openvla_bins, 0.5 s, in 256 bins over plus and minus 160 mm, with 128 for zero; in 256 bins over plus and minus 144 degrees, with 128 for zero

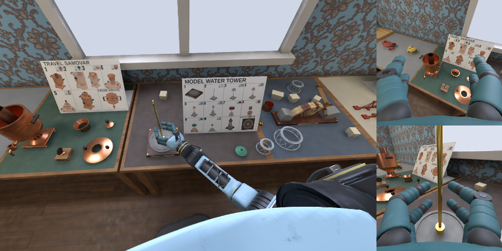R -132 17 715, -74 -54 39, 67 -60 43, 28, tips 19 -22 131, 19 22 131, -19 22 131, -19 -21 131. L -604 -13 271, -44 -44 78, 88 -38 28, 112, tips 19 66 131, 19 -66 131, -19 -66 131, -19 66 131. Base. Head -18 54. Camera 721, 0 -59 -81

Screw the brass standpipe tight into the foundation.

130 120 116 124 132 125 64 128 128 128 128 128 128 128 128 128 128 128 128 128 128 128 128 128 128 255 128 128 128 128 128 128 128 128 128 128 128 128 128 128 128 128 128
